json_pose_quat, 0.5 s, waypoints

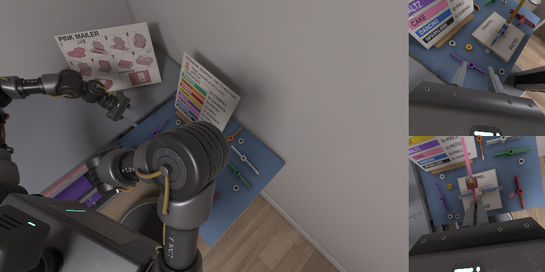R 389 -57 272, 39 -16 -91, -38 -93 0, 5. L 520 187 156, 6 -70 -71, -100 -8 0, 44. Base. Camera 263 -248 961, 36 14 -92, 41 -91 2
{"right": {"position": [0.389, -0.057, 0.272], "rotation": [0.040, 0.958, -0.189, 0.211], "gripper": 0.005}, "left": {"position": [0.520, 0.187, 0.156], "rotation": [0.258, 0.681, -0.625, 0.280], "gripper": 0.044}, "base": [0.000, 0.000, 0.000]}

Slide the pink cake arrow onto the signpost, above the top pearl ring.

{"right": {"position": [0.389, -0.056, 0.165], "rotation": [0.039, 0.958, -0.188, 0.210], "gripper": 0.000}, "left": {"position": [0.521, 0.188, 0.156], "rotation": [0.258, 0.682, -0.625, 0.280]}, "base": [0.000, 0.000, 0.001]}
